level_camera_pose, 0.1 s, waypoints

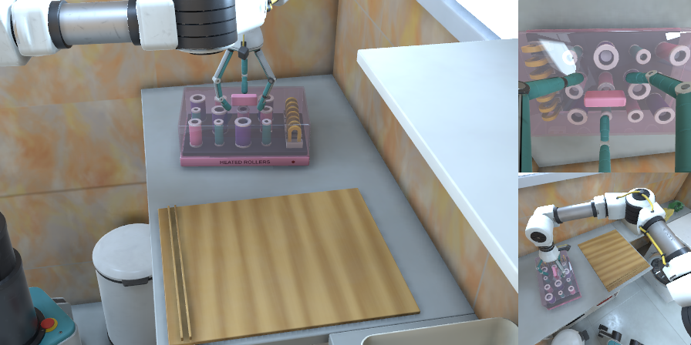R -31 727 1317, -1 100 7, -87 -4 49, 74, tips 0 -41 199, 36 21 199, -42 24 199. Base. Camera 1678, 0 58 82, 100 0 0
R492682579499600507413496549074t500500500i500500500m500500500 B500500500

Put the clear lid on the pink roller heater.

R489668578500600506414497550070m506497500 B500499500
